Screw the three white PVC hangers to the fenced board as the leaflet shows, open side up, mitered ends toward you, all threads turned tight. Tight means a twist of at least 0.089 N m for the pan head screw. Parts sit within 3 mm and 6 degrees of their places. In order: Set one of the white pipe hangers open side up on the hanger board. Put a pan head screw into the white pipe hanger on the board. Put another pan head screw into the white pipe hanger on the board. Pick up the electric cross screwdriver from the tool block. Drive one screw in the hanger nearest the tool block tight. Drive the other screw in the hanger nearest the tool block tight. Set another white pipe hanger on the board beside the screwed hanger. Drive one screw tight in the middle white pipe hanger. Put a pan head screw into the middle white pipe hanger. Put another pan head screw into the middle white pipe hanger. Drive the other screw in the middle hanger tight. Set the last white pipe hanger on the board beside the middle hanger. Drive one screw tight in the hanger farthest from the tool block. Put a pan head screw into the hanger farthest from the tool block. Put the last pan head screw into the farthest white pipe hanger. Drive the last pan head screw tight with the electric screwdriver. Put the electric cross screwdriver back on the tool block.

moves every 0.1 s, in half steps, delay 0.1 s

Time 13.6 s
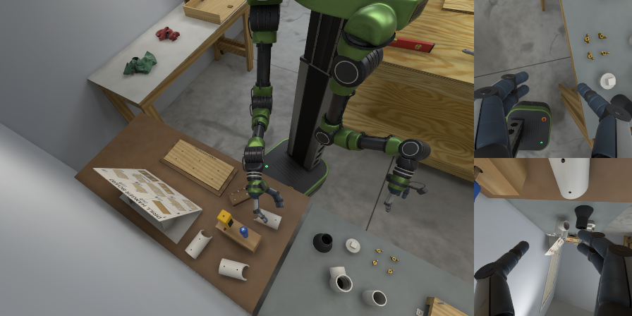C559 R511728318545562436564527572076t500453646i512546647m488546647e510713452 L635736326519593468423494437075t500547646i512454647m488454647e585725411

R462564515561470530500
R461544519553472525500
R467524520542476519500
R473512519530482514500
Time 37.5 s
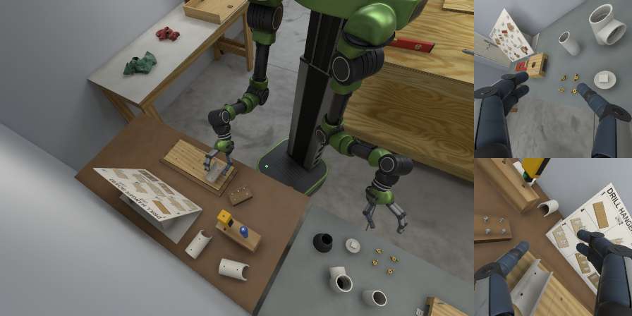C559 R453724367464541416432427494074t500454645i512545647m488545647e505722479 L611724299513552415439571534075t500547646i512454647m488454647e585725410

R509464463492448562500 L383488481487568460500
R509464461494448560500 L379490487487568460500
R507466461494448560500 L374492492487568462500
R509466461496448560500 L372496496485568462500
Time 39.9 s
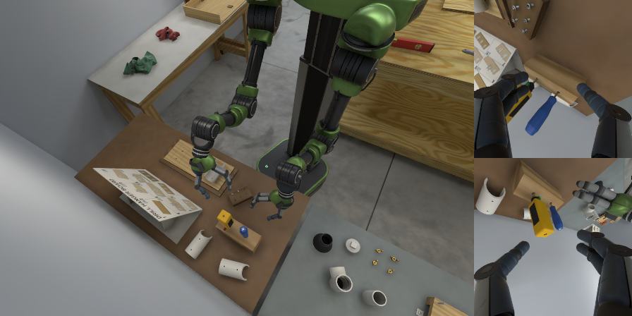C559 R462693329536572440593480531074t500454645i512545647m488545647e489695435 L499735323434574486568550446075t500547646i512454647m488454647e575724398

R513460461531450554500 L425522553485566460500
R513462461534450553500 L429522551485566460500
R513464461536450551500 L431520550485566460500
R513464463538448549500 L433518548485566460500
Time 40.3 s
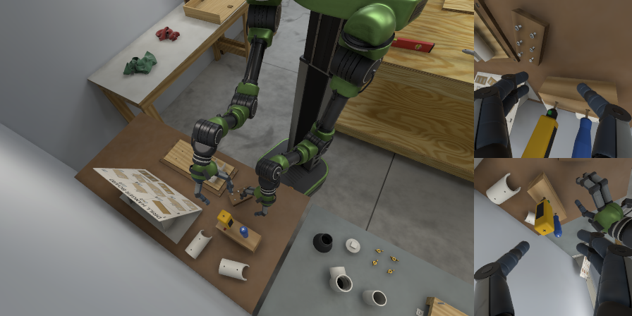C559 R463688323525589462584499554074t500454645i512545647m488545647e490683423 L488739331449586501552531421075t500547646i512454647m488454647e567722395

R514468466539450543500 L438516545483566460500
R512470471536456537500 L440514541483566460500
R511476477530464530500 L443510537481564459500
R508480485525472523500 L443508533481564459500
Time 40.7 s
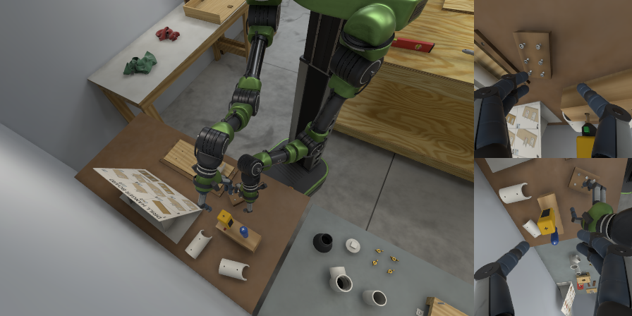C559 R465684318510599487567503574074t500454645i512545647m488545647e493666413 L479742338470595507526515405075t500547646i512454647m488454647e558720394

R505486491518480516500 L448506530481558461500
R502490496 L457506523484550466500
L467510518487538474500
L480520512492524485500
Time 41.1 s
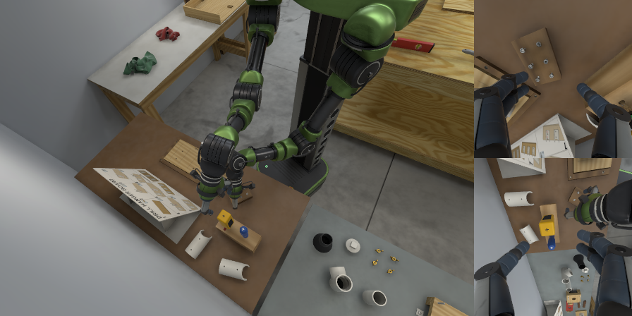C559 R465682316501600499557500582074t500454645i512545647m488545647e495656409 L471744342493600503496503400075t500547646i512454647m488454647e549716394

L489524509
L498526504498506498500
L500518502
L502512502
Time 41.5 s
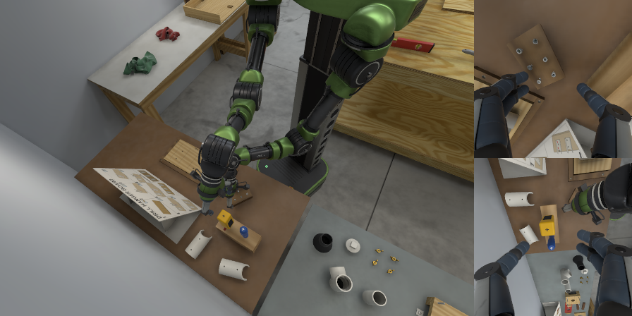C559 R465681315500600500556500583074t500454645i512545647m488545647e495655409 L468747344500600500486500401075t500547646i512454647m488454647e548716394

hold
hold
hold
hold
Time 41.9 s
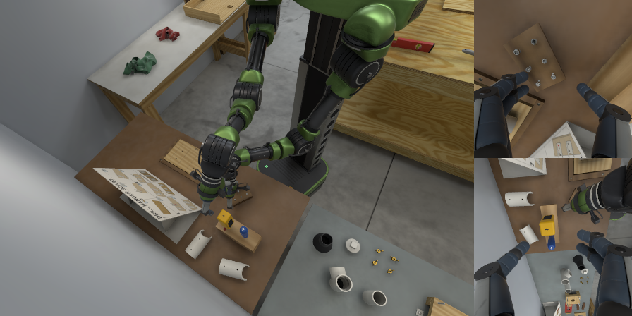C559 R465681315500600500556500583074t500454645i512545647m488545647e495656409 L469749344500600500485500401075t500547646i512454647m488454647e548716394

Lt500484500i500516500m500485500
Lt500475501i500519501m500486500
Lt500476500i500518500m500481497
Lt500481499i500517499m500484497
Li500513499m500486497
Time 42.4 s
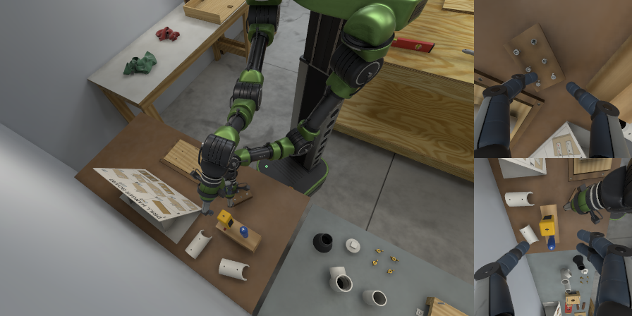C559 R465681315500600500556500583074t500454645i512545647m488545647e495656409 L469749344500600500485500401054t500526647i512471647m488440647e548716394

Lm500490498
Lt500498500m500491498
Lm500492498
Lm500493498
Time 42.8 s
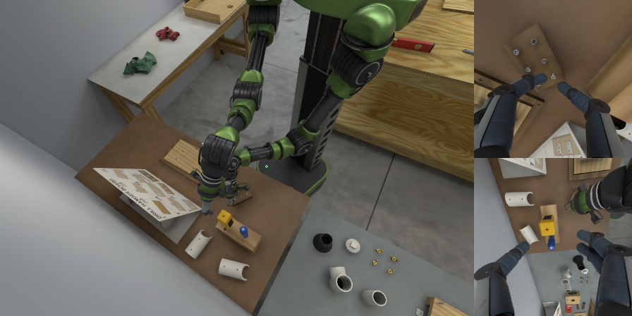C559 R465681315500600500556500583074t500454645i512545647m488545647e495656409 L469749344500600500485500401045t500516646i512483646m488425644e548716394

Lm500493498
Lm500493498
Lm500493497
hold
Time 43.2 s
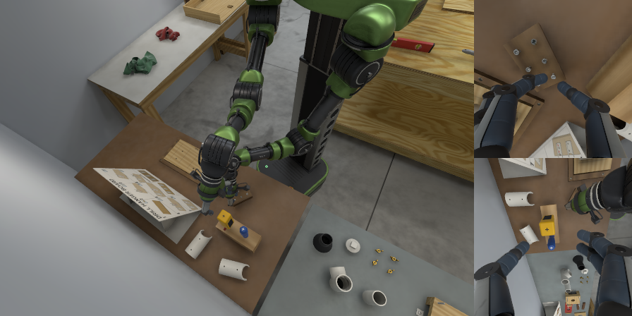C559 R465681315500600500556500583074t500454645i512545647m488545647e495656409 L469749344500600500485500401050t500516646i512483646m488414640e548716394

hold
L500510502
L500520502
L500526502
L500524502
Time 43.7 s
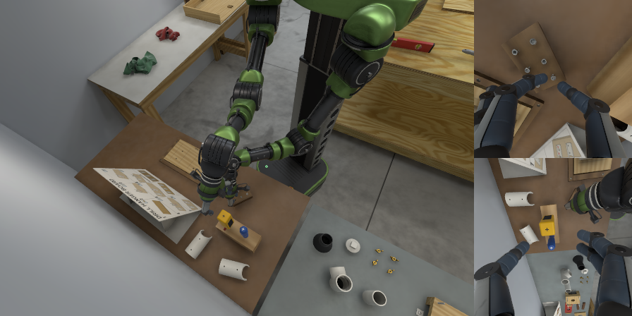C559 R465681315500600500556500583074t500454645i512545647m488545647e495656409 L468751344500600500485500401051t500516646i512483646m488411639e548716394

L500518502
L500512502
L500506502
hold
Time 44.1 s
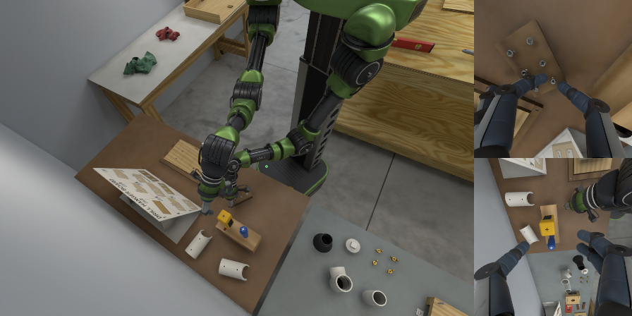C559 R465681315500600500556500583074t500454645i512545647m488545647e495656409 L468754343500600500485500401051t500516646i512483646m488411639e549716395

hold
hold
Lt500496501i500503501
hold
Lt500495500
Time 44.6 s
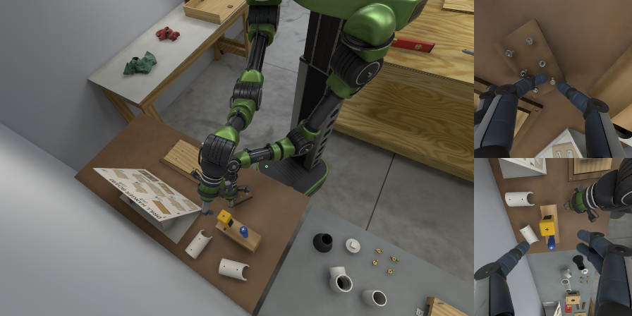C559 R465681315500600500556500583074t500454645i512545647m488545647e495656409 L468754343500600500485500401049t500514646i512484647m488411639e549716395

Lt500496499i500504500
Li500505499
Li500504499
hold
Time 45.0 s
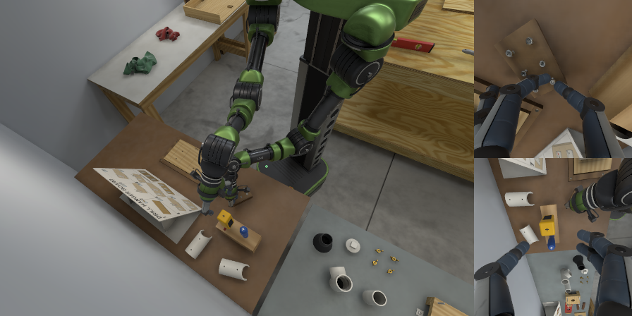C559 R465681315500600500556500583074t500454645i512545647m488545647e495656409 L468754343500600500485500401043t500510646i512488647m488411639e549716395

Lt500498499i500503499
Li500505499
Lt500497499
Li500505498
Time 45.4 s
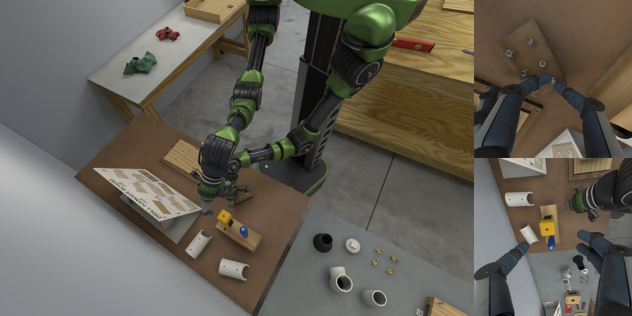C559 R465681315500600500556500583074t500454645i512545647m488545647e495656409 L468754343500600500485500401042t500509645i512490647m488411639e549716395

Li500505498
Lt500497499
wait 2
L500488502
L499476504
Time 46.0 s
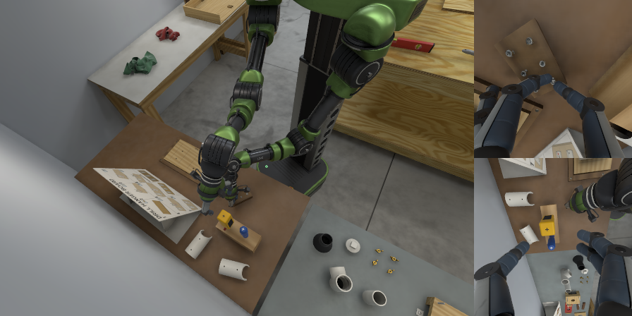C559 R465681315500600500556500583074t500454645i512545647m488545647e495656409 L468754343500600500485500401041t500509646i512490647m488411639e549716395

L494462515
L484452530
L468450562
L450450592
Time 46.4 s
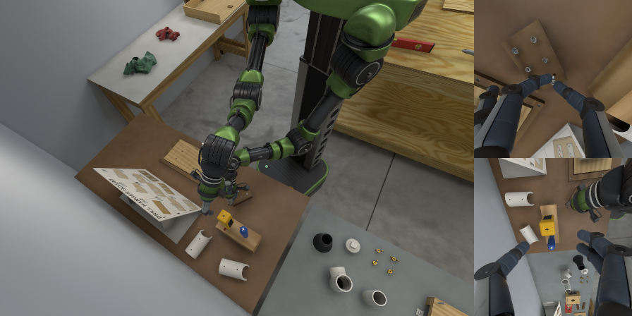C559 R465681315500600500556500583074t500454645i512545647m488545647e495656409 L468750345499600500486500401041t500509646i512490647m488411639e548716395

L439452617
L431454628500500498500
L429454632
L429456634
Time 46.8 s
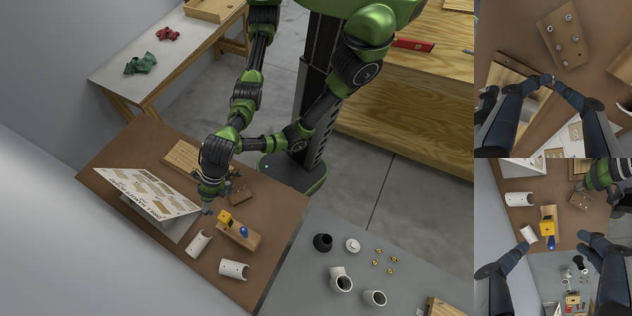C559 R465681315500600500556500583074t500454645i512545647m488545647e495656409 L460742360500600500485500401041t500509646i512490647m488411639e542714399

L431470628
L439488619
L455520587
L475542553
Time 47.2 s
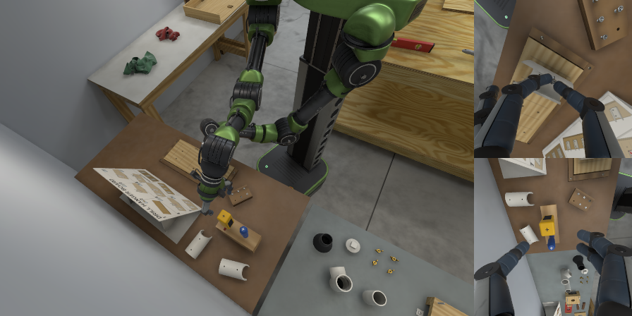C559 R465681315500600500556500583074t500454645i512545647m488545647e495656409 L450738377500600500486500401041t500509646i512490647m488411639e533709405

L489552523
L499548508
L501538504
L502526502
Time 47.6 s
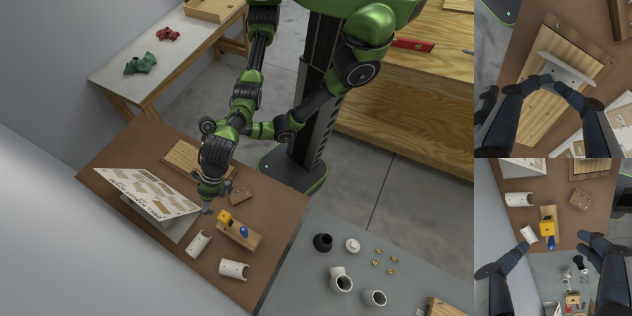C559 R465681316500600500556500583074t500454645i512545647m488545647e495656409 L446743386501600500486500401041t500509646i512490647m488411639e532709408

L502516502
hold
hold
hold
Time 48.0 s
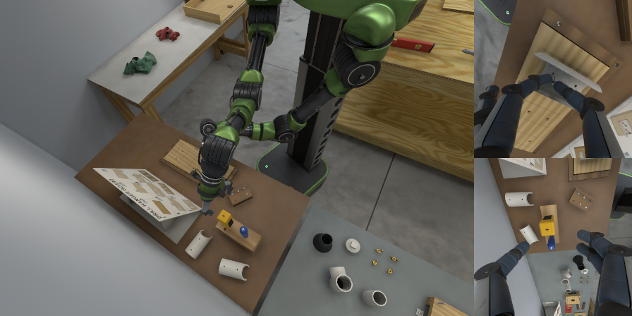C559 R465681315500600500556500583074t500454645i512545647m488545647e495656409 L446748386500600500486500401041t500509646i512490647m488411639e533709408

hold
hold
L500498502
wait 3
L500506502504500501500
L500514502508498499500
L500520500508498499500
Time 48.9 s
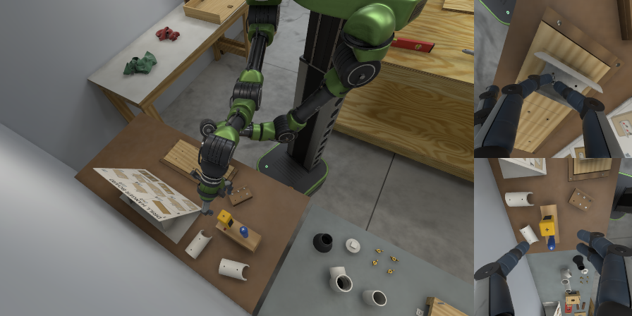C559 R465681315500600500556500583074t500454645i512545647m488545647e495656409 L446748386500600501485501401041t500509646i512490647m488411639e533709408

L500518500
L500516500
L502512502502500500500
hold
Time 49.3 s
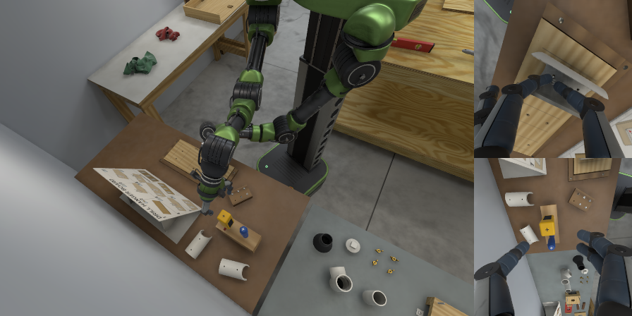C559 R465681315500600500556500583074t500454645i512545647m488545647e495656409 L446751386501600504486504401041t500509646i512490647m488411639e533709407

hold
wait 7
L500500502
L500502500
L500506500
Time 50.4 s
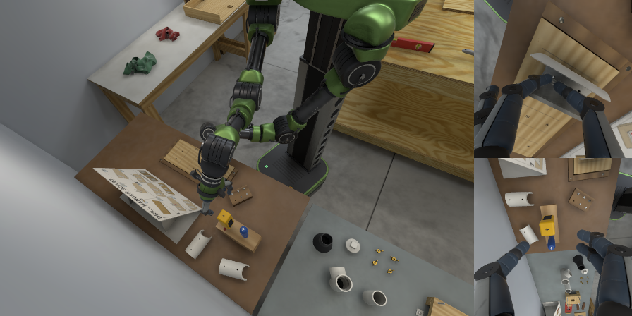C559 R465681315500600500556500583074t500454645i512545647m488545647e495656409 L446752386501600505486505401041t500509646i512490647m488411639e533709407

L502508500
hold
L502504502
hold
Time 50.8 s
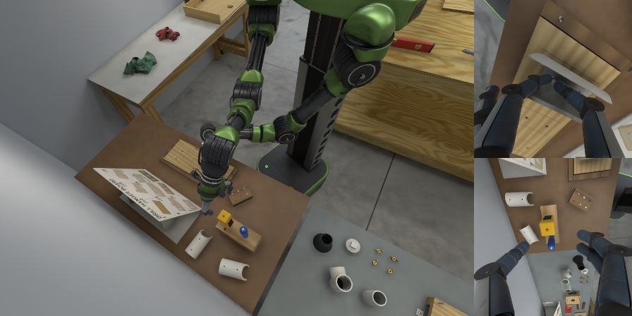C559 R465681315500600500556500583074t500454645i512545647m488545647e495656409 L446753385501600505486505401041t500509646i512490647m488411639e533709407

hold
hold
hold
hold
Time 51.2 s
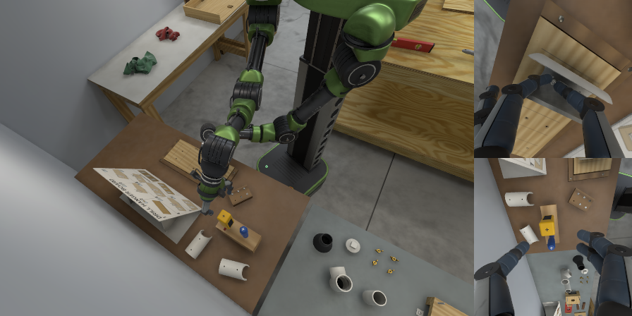C559 R465681315500600500556500583074t500454645i512545647m488545647e495656409 L446753386501600505486505401041t500509646i512490647m488411639e533709407

hold
hold
hold
L502494502
L502488502
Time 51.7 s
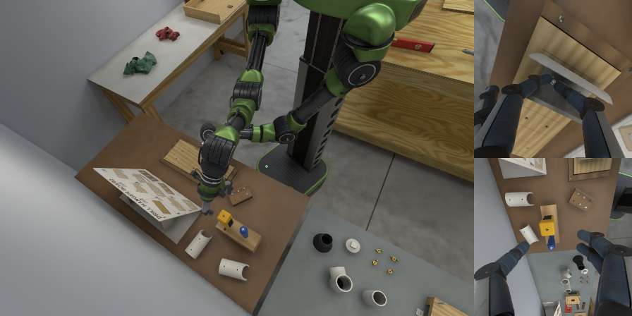C559 R465681315500600500556500583074t500454645i512545647m488545647e495656409 L446753386501600505486505401041t500509646i512490647m488411639e533709407

L502480502496500499500
L502474502494500501500
L502472502492502501500
L502478502492502501500
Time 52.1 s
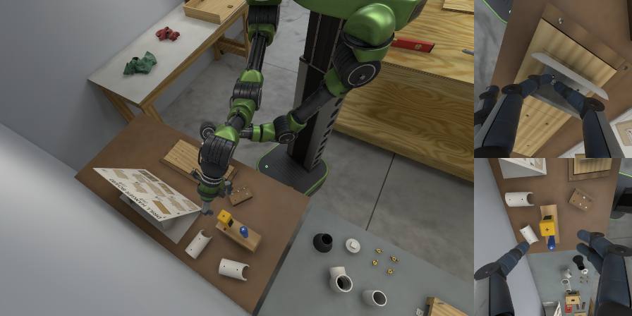C559 R465681315500600500556500583074t500454645i512545647m488545647e495656409 L446751386501600503486503401041t500509646i512490647m488411639e533709407

L502486502
L502492502
hold
hold
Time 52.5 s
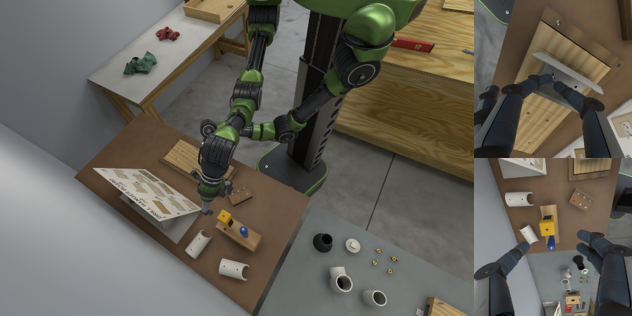C559 R465681315500600500556500583074t500454645i512545647m488545647e495656409 L446749385500600500485500401041t500509646i512490647m488411639e533709408

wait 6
L500504502504500499500
L500510502507498495500
L500516502
L500516500
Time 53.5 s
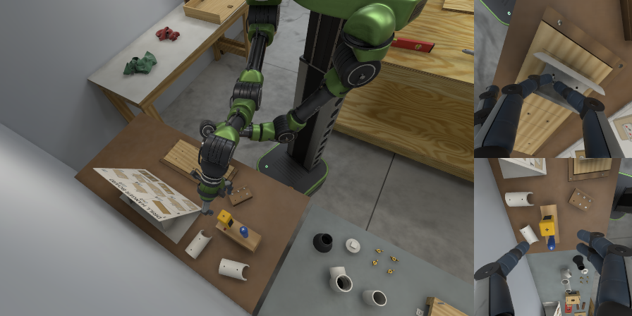C559 R465681315500600500556500583074t500454645i512545647m488545647e495656409 L446749386501600502486502401041t500509646i512490647m488411639e533709407

L502514500502500498500
L502510502
hold
L502504502
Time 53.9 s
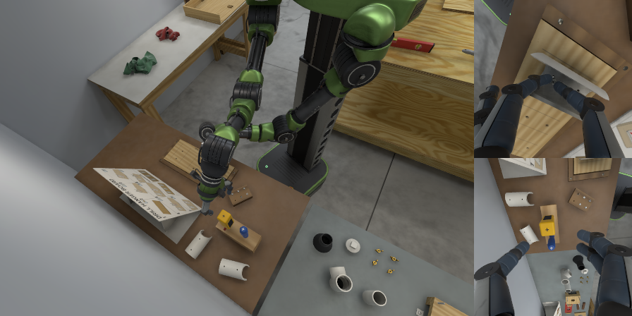C559 R465681315500600500556500583074t500454645i512545647m488545647e495656409 L446752386503600504486504401041t500509646i512490647m488411639e532709407

hold
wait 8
L502500502
L500502502
L500506502
